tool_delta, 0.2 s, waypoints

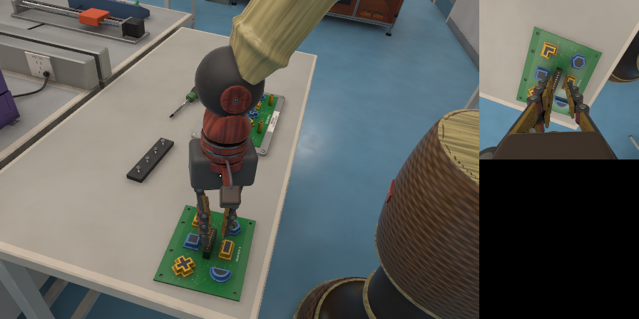R 9 465 358, 0 100 0, 98 0 19, 23. Camera 531, 7 65 76, 99 -11 0

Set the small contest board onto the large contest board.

R502494505500499532500
